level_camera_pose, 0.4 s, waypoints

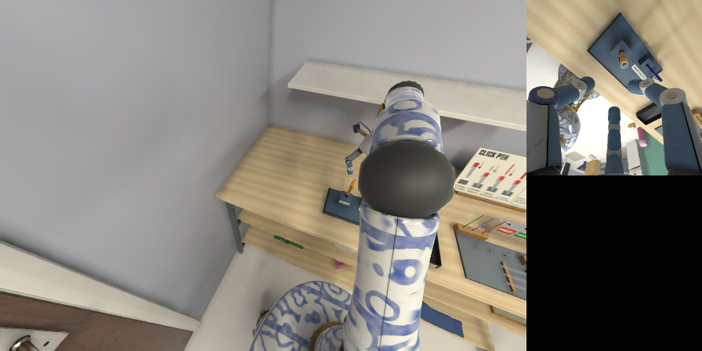R 331 464 432, 0 100 -2, 99 0 -13, 46, tips 0 -37 147, 24 14 147, -24 14 147. Base. Camera 694, 0 74 67, 100 0 0
R583616358500600498599500487046t500500500i500500500m500500500 B500500500

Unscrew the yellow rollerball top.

R585622363501600499560499420031t500509500i498499500m502499500
